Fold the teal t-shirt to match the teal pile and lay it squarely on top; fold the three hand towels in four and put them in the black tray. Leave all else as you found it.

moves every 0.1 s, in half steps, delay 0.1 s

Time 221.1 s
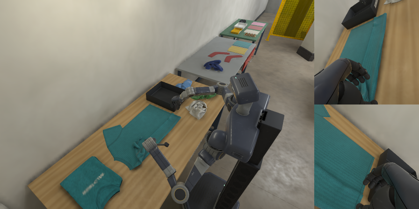C540 R542754543500600500418500557041t515519625i521575626m504575626r487575622l472577610e638712555 L495759435500600500501500400046t515484625i521422625m504422625r488421622l472419609e534739353

hold
hold
B506500500
B516500500
B526499500
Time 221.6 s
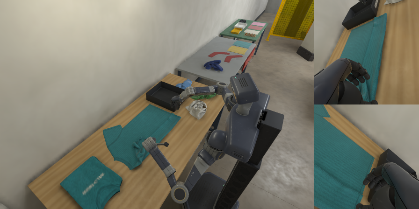C540 R541753543500600500418500557041t515518625i521575626m504575626r487576621l472577610e637712555 L494758436500600500501500400047t515484625i521422625m504422625r488421622l472419609e533739353

B535499499
B543499499
B549499499
B551499500
B551500500
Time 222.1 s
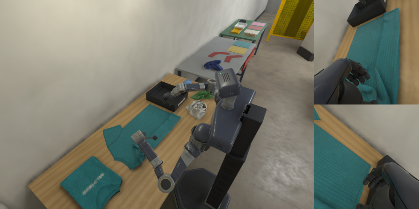C540 R522754557500600500418500557041t515518625i521575626m504575626r487576621l472577610e620712567 L475759450500600500500500400047t515484625i521422625m504422625r488421622l472419609e516739366

B549500499
B544499499
B538499500
B529499500
B519500500
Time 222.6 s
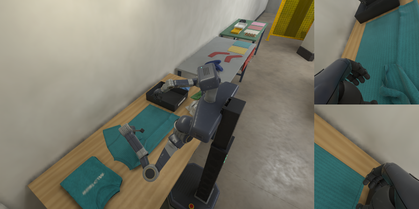C540 R502754572500600500418501557041t515518625i521575626m504576626r487576621l472577610e600712582 L455759464500600500500500400047t515484625i521422625m504422625r488421622l472419609e495739380

B509500500
hold
hold
hold
hold
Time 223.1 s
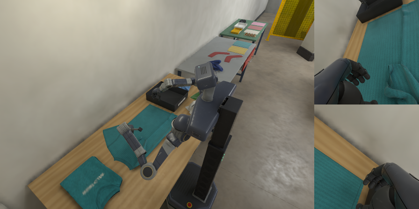C540 R500754573500600500418500557041t515518625i521575626m504576626r487576621l472577610e596712585 L453759466500600500500500400047t515484625i521422625m504422625r488421622l472419609e491739383

hold
hold
hold
L504498498
hold
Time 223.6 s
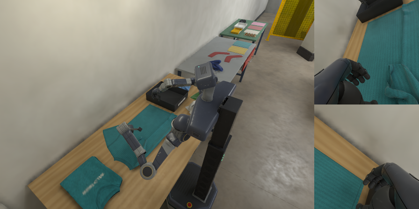C540 R500754574500600500418500557041t515518625i521575626m504576626r487576621l472577610e596712585 L452759466500600500500500400047t515484625i521422625m504422625r488421622l472419609e491739384

hold
L503508502500508500500
L508518506500518500500
L511528506500524500500
L511536506500528500500
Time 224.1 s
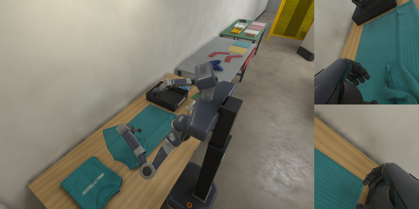C540 R500754574500600500418500557041t515518625i521575626m504576626r487576621l472577610e596712585 L453762467500600500491500400047t515484625i521422625m504422625r488421622l472419609e490740385

L511542506500530500500
L510548507500532500500
L508550506500532500500
L506552505500530500500e494504515
L506554502500522500500e496506512
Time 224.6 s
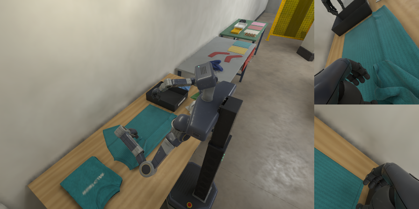C540 R500754574500600500418500557041t515518625i521575626m504576626r487576621l472577610e596712585 L455775469500600500462500407047t515484625i521422625m504422625r488421622l472419609e490743389

L503556500500514500500
L503552500500510500500
L503546500500508500500
L502530501500506503500
hold
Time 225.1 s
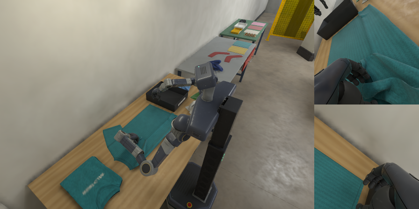C540 R500754574500600500418500557041t515518625i521575626m504576626r487576621l472577610e596712585 L456789469501600500451500413047t515484625i521422625m504422625r488421622l472419609e490746392

L503500500500500500500
hold
L501498498
Lt500498500i500503500m500503500r500503500l501502500
Lt500495500m500501500r500506500l501506500
Lt500498500i500502500m500501500r500502500l500501500
Lm500501500l500501500
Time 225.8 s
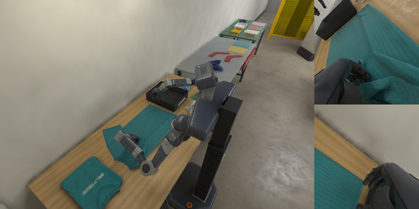C540 R500754574500600500418500557041t515518625i521575626m504576626r487576621l472577610e596712585 L456790469500600500451500413043t515482625i521424625m504424625r488424622l473422609e491747392

Lt500498500i500503500m500502500r500501500l500501500
Lt500496500m500501500r500505500l500506500
Lt500498500m500502500r500502500l500501500
Lm500502500l500500499
Lt500498500i500503500m500502500r500502500l500502500
Lt500497500i500502500m500501500r500505500l500505500
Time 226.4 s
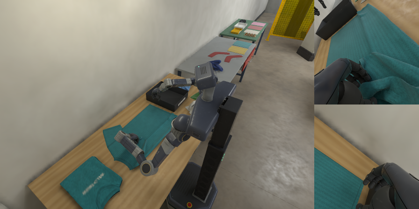C540 R500754574500600500418500557041t515518625i521575626m504576626r487576621l472577610e596712585 L456790469500600500451500413036t515479625i521428625m504427625r488427622l473425609e491747392

Lt501490498i500505499m500502499r500505500l500505500
Lt500499500i500501500m499500500r500501500l500502500
Lt500497499i500503500m500501500r500503500l500503500
Lt500494499i500504500m500502500
Li500504499r500503500
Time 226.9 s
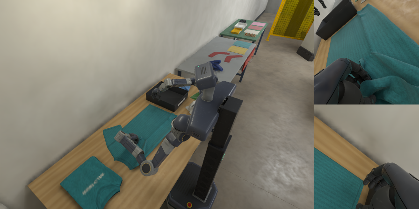C540 R500754574500600500418500557041t515518625i521575626m504576626r487576621l472577610e596712585 L456790469500600500451500413027t516473624i521433625m504428625r488433622l472431609e491747392

Lt501487497i499507498m500505499r500502500l500502500
Lt501485495i499509498m500506499r500502500l500503500
Lt502480492i499512497m500508498r500502500
Lt502483493i500511497m500507499r500503500l500503500
Lt502481491i500513495m500507498r500503500l500503500
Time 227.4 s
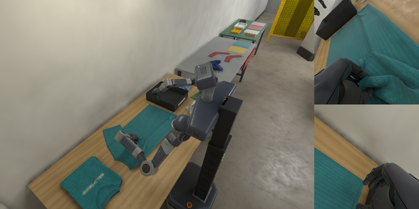C540 R500754574500600500418500557041t515518625i521575626m504576626r487576621l472577610e596712585 L456790469500600500451500413003t516457620i520440624m504437623r488437622l472435609e491747392

Lt502479490i500516494m500506498r500504500l500503500
Lt503476487i499518493m501507498l500503500
Lt503475487i499519493m501507498r500503500l500503500
Lt503475486i498521492m500507498
Lt503474485m500508497r500503500l500502500
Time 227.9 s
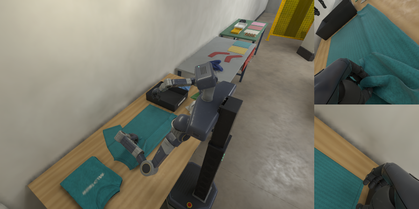C540 R500754574500600500418500557041t515518625i521575626m504576626r487576621l472577610e596712585 L456790469500600500451500413001t517455621i522439625m504440624r488442622l472440609e491747392

Li499522491m500509497l500502500
Lt504473485i502523491
Lr500501500l500502500
Lt502474485i495523491m501506498r500502500
Li489518493m501507498r500503500l501503500
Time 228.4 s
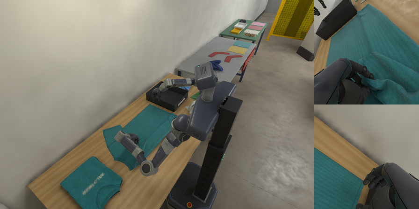C540 R500754574500600500418500557041t515518625i521575626m504576626r487576621l472577610e596712585 L456790469500600500451500413000t515449619i530445624m504444623r488445622l472443609e491747392

hold
Lt506478487i492519491m500510496r500502500
Li497523490l500501500
Lm502513494r500501500l500501500
Lr500501500l500502500
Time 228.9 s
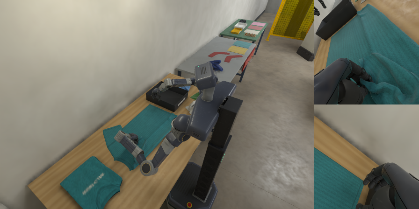C540 R500754574500600500418500557041t515518625i521575626m504576626r487576621l472577610e596712585 L456790469500600500451500413000t510447618i525446625m502440626r488448622l473446609e491747392

L497488498500496500500t509478487m502514494r500501500
L488474496500492500500
L481470496500490500500r500501500
L480476497500490500500
L478486499500488500500i495521490
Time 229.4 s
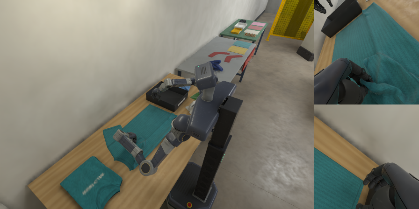C540 R500754574500600500418500557041t515518625i521575626m504576626r487576621l472577610e596712585 L452785469500600500456500410000t510447618i525445625m503440626r488449622l473448609e490745392

L476496499500486500500
L474500501500486500500e492490501
L472500501500484503500
L470502503500484503500
L469506504500484500500
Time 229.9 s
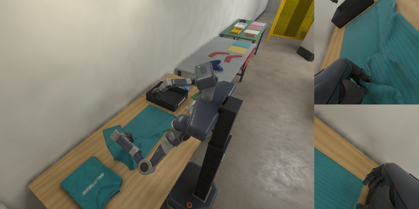C540 R500754574500600500418500557041t515518625i521575626m504576626r487576621l472577610e596712585 L445784469500600500469500405000t509447618i522445626m502440626r488450622l473448609e488743392

L478504503500488500500
Lt511478487
hold
hold
hold
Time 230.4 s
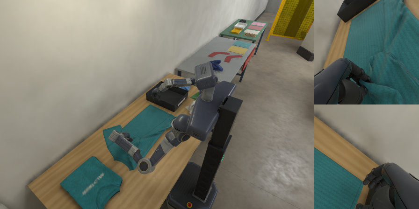C540 R500754574500600500418500557041t515518625i521575626m504576626r487576621l472577610e596712585 L441785470500600500475500403000t509447618i522445626m502439627r488450622l473448609e487743394

hold
hold
L507506500
L513512500
L516512499
L516512499
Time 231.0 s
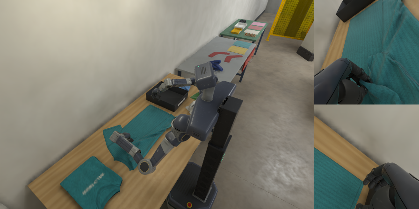C540 R500754574500600500418500557041t515518625i521575626m504576626r487576621l472577610e596712585 L442787470500600500475500403000t509447618i522445626m502439627r488450622l473448609e488744393

L516512499
L516512499
hold
hold
hold
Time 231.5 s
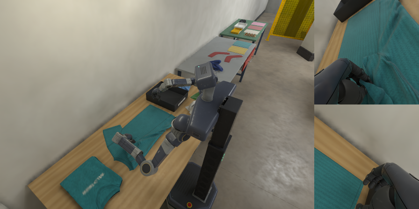C540 R500754574500600500418500557041t515518625i521575626m504576626r487576621l472577610e596712585 L445790470500600500475500403000t509447618i522445626m502439627r488450622l473448609e491747393

hold
L503500500t510480488i497521490
Lt509492497i498513495m502510496r500497500l500497500
L502500497t507511504i498500499m502503498r500492500l499492500
L502498497t506519506i498496500m502501499l499491500
Lt507521506i498495500m502502498r500494500l500494500
Lt507517504i498496500
Lt505510502
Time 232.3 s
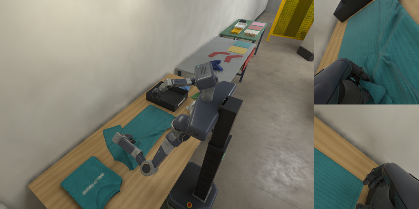C540 R500754574500600500418500557041t515518625i521575626m504576626r487576621l472577610e596712585 L445790469500600500475500403007t514463624i522441626m504440626r488442622l472439609e491747393

Lt501500500
Lt498498499i499496499m500498499r500497500l500497500
L502498497m500497499
L501498496t499502500i500494500m500495500r500495500l500495500
L501500496i500495500m501495500
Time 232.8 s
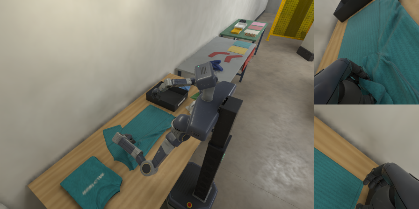C540 R500754574500600500418500557041t515518625i521575626m504576626r487576621l472577610e596712585 L445790469500600500475500403016t515469624i520437625m504438624r488438622l472436609e491747392

L501500496t500504500i500493500m501494500r500495500l500495500
L499498494m501495500l500497500
L498498496t500505500i500494500m501494500r500495500l500495500
L496498495l500497500
L494498491t500505500i499495500m500494500r500495500l500495500
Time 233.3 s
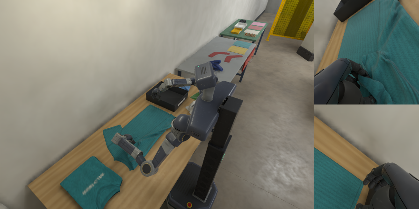C540 R500754574500600500418500557041t515518625i521575626m504576626r487576621l472577610e596712585 L445790468500600500475500403028t515473624i521429625m504430625r488432622l472430609e491747392

L494496488t500504500i499496501r500497500
L492494487t500505500i499495501m500495501r500496500l500495500
L489494484t500504500
L491496486
Li499501500m501500500
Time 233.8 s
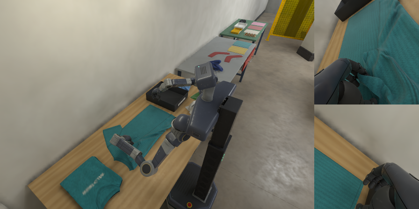C540 R500754574500600500418500557041t515518625i521575626m504576626r487576621l472577610e596712585 L442789465500600500475500403044t515480624i521421626m504421625r488425622l472423609e490746392

Lt500496500r500502500l500502500
Lt501491499i500504499m500502499
Lt501486498i500507499m500504499
R505494496 L500486497t501490498
R513486492 L496462492500494500500t500501500i500502500m500501500r500499500l500499500e490482490
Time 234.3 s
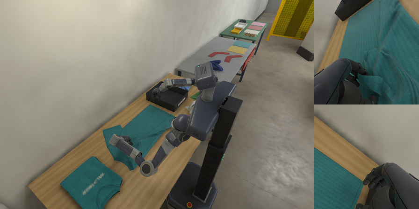C540 R500754574500600500418500557041t515518625i521575626m504576626r487576621l472577610e596712585 L442789464500600500475500403034t516473623i521424625m504423625r488427622l472424609e490746391

R524478488 L494442488500490500500t499512501i500497500m500498500r500496500l500497500e489476484
R530476483 L494432485500490500500t499515502m500497501r500495500l500496500e489474484
R536478479500498500500 L493428480500486500500i499497500e492474484
R541480476500494500500 L492428474500478500500e498476479
R547480475500492500500 L497428468500472500500e506480472
